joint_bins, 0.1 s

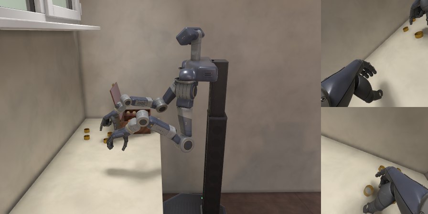R joints 6 44 -48 72 16 -66 49, 610 15 896, 1 26 -97, 100 -3 0, 62, tips 15 -5 124, 15 101 125, 6 44 74, -10 40 67, -22 40 60. L joints 70 11 -40 115 29 -80 -24, 448 338 932, 18 -1 -98, -98 3 -18, 49, tips 15 -15 125, 21 -79 125, 4 -79 125, -13 -80 121, -28 -82 109. Torso joints 614. Base. Camera 69 1541 1542, 11 -95 -29, -99 -12 0

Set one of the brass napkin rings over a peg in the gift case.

128 128 129 125 131 131 126 125 128 132 128 128 123 128 128 128 128 128 128 128 128 128 128 128 128 128 128 128 128 128 131 128 128 128 128 128 128 128 128 128 128 128 128 128 128 128 128 128 128 128
